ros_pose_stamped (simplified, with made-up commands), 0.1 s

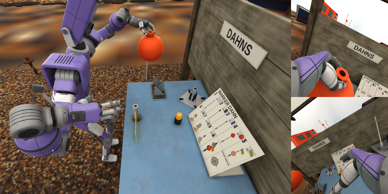R 262 -402 1281, 27 84 -47, 95 -31 0, 96, tips 15 -12 123, 21 106 124, 4 106 125, -13 107 122. L 472 219 1281, 47 -73 -50, -84 -54 0, 38, tips 14 -19 124, 23 -72 125, 6 -73 125, -10 -43 56. Base. Camera 408 -766 1658, 2 71 -71, 100 -4 -2
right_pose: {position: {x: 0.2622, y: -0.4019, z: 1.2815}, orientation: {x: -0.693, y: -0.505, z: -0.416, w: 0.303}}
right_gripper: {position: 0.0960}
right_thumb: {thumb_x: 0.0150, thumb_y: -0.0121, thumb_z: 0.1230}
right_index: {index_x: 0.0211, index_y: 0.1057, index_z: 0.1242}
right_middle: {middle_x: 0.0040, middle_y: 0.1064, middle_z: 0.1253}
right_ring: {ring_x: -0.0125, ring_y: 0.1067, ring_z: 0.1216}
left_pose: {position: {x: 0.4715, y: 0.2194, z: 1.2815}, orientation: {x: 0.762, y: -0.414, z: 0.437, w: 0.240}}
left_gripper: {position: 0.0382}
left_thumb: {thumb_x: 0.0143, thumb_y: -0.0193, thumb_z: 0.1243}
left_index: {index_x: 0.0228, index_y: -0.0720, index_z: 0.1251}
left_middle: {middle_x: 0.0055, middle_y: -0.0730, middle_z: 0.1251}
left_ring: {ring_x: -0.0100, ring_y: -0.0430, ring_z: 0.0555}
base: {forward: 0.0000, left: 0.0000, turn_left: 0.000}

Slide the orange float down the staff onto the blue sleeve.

right_pose: {position: {x: 0.2622, y: -0.4022, z: 1.2811}, orientation: {x: -0.693, y: -0.505, z: -0.415, w: 0.303}}
right_thumb: {thumb_x: 0.0149, thumb_y: -0.0120, thumb_z: 0.1231}
right_index: {index_x: 0.0211, index_y: 0.1056, index_z: 0.1243}
right_ring: {ring_x: -0.0126, ring_y: 0.1067, ring_z: 0.1216}
left_pose: {position: {x: 0.4696, y: 0.2456, z: 1.2870}, orientation: {x: 0.771, y: -0.396, z: 0.442, w: 0.230}}
left_gripper: {position: 0.0237}
left_thumb: {thumb_x: 0.0196, thumb_y: -0.0585, thumb_z: 0.1101}
left_index: {index_x: 0.0215, index_y: -0.0528, index_z: 0.1194}
left_middle: {middle_x: 0.0052, middle_y: -0.0543, middle_z: 0.1182}
left_ring: {ring_x: -0.0100, ring_y: -0.0422, ring_z: 0.0563}
base: {forward: -0.0002, left: 0.0001, turn_left: 0.000}
